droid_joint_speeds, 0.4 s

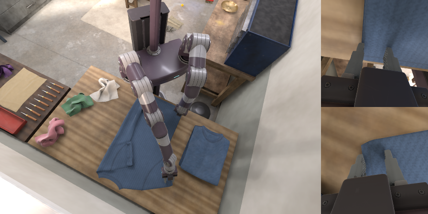R joints -2 92 13 28 -34 19 49, 707 -206 822, 53 -16 -83, -30 -95 0, 38. L joints -29 46 47 85 -19 14 -3, 312 72 825, -13 16 -98, -76 -65 0, 39. Torso joints 821. Base. Camera 563 -284 1884, -31 21 -93, 40 91 7

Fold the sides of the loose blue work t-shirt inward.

[0.01, 0.22, -0.20, -0.08, 0.11, 0.05, -0.12, 0.59, 0.01, 0.10, -0.02, -0.08, 0.00, 0.00, -0.01, 0.59, -0.001, 0.000, 0.000, 0.000]
